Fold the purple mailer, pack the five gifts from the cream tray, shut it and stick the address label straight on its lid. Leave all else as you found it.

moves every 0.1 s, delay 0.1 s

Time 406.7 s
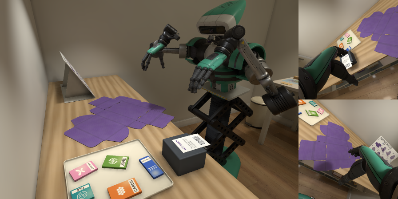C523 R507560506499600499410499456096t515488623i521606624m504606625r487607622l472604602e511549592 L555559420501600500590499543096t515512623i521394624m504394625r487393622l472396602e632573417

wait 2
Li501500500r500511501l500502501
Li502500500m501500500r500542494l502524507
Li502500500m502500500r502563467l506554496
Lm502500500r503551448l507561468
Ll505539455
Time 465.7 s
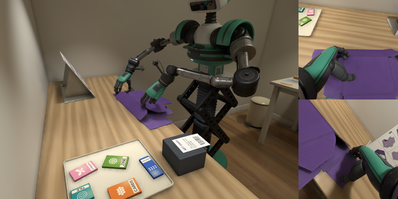C523 R455614548495600497435495424084t515497624i521596625m504596625r488597622l472597606e515546638 L499601483476579556565470570065t515495625i524412626m507417624r490460566l479461559e600558429

Lm499482502
Lm499482501
Lm499481501
Rt505505502 Lm499480501
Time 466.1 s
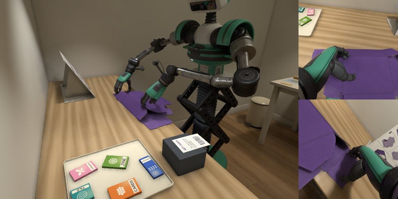C523 R455614548495600497435495424083t515498624i521596625m504596625r488597622l472597606e515546638 L500601484476579556565470570066t515495625i524412626m506416625r490460566l479461559e600558429

Lm499479501
hold
Lm500478501
Lt502503500m500477500
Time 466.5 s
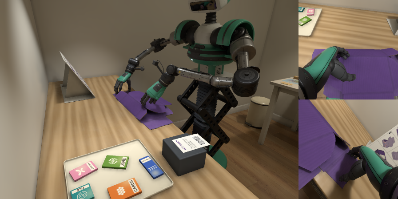C523 R455614548495600497435495424083t515498625i521596625m504596625r488597622l472597606e515546638 L500601484476579556565470570066t515495625i524412626m506415625r490460566l479461559e600558429

Rt505504500 Lt517518498
Lt516523496m500478500
Lt517523493
Lt518516491
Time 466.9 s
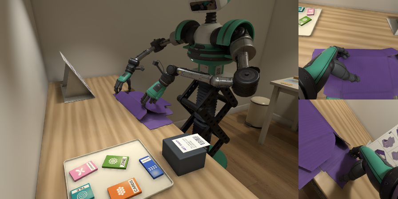C523 R455614548495600497435495424083t515498625i521596625m504596625r488597622l472597606e515546638 L500601484476579556565470570085t530514622i524412626m506415625r490460566l479461559e600558429

R500508500 Lt518509492
Lt519504493
Lt518503492
Rt505503500 Lt516501493
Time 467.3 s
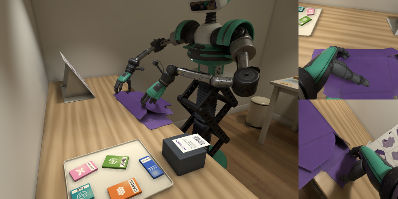C523 R455614548495600497435495424083t515498624i521596625m504596625r488597622l472597606e515546638 L500601484476579556565470570094t556523613i524412626m506415625r490460566l479461559e600558429

Lt517501491
Lt517500490
Lt517500489
Rt505504501 Lt516500487
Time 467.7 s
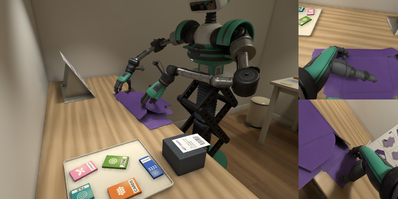C523 R455614548495600497435495424083t515498624i521596625m504596625r488597622l472597606e515546638 L500601484476579556565470570091t575519604i524412626m506415625r490460566l479461559e600558429

Lt512500489i500497500m500484500
L495505495501505501500t478500514i500489501m500479500
Rt504503501 L492504491502512502500t439496528i500485500m499476499
L493503488503516504500t435494525m499475498
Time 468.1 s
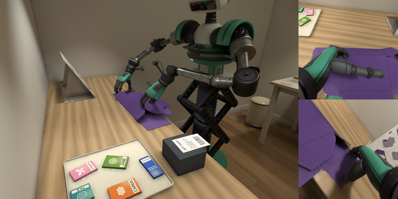C523 R455614548495600497435495424083t517498624i521596625m504596625r488597622l472597606e515546638 L499601483477579558569471566096t574519605i524403627m507408625r490460566l479461559e601557428

Rt502503501 L497505488504517506500i500494498m498476497
L500507487504516507500m497479496
Rt499501501 L503507487504516506500t493498501m496483497
Rt498500501 L504508486504516506500m495487497
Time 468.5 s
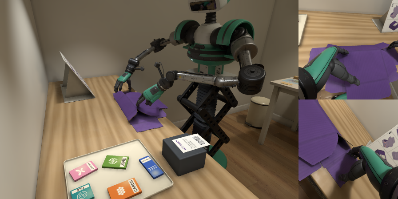C523 R456614548495600497435494424081t520500625i521596625m504596625r488597622l472597606e515546638 L498600479485574566586476546096t519513623i524397625m510390624r490460566l479461559e605553425

Rt497499500 L503508486504516506500m494490498
Rt496499500 L502509486504516506500t499500500m493492498
Rt495498499 L502509486504516506500m492493498
L502509487504516506500m492495499
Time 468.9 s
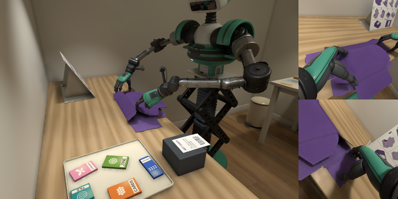C523 R456614547495600497435494424081t519500625i521596625m504596625r488597622l472597606e515546638 L500601475495568573597485521096t515512623i524397625m510387624r490460566l479461559e607553425

Rt494498499 L502509487504515505500m491497499
Rt494498499 L503509488504515505500m490499500
Rt493498499 L503508488504515505500m490501500
Rt493497499 L500506489503513504500m490505501
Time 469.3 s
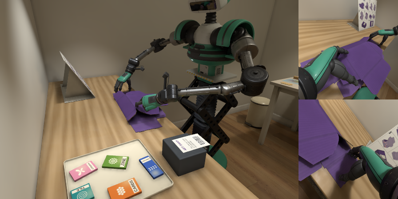C523 R456614547495600497435494424082t518499625i521596625m504596625r488597622l472597606e515546638 L502602471506563577600496495096t515512623i524397625m508384623r490460566l479461559e605558428

Rt492497499 L497504490502509502500m491508502
L494501491501505500500m492510502
Rt492497499 L492500492m494510502
Rt491497499 L490500493m496509502
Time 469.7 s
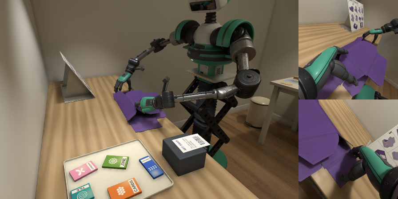C523 R456614547495600497435494424083t517499624i521596625m504596625r488597622l472597606e515546638 L501601467513561578598501482096t515512623i524396625m504389624r490460566l479461559e599560430

L489500492m498506501
Rt491497499 L489501491m497504501
L490502491m497501500
Rt491498499 L490503491m497499500
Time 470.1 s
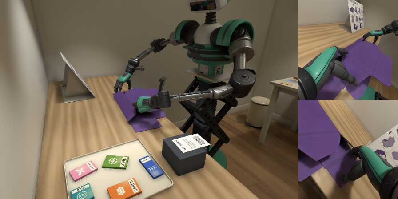C523 R456614547495600497435494425084t515497624i521596625m504596625r488597622l472597606e515546638 L497600465514561578598501482096t515512623i524396625m504396626r490460566l479461559e595560431

L491503494m499497500
L492503494m500496499
Rt495500500 L492504495m499496499
Rt496501500 L492504495m499496499
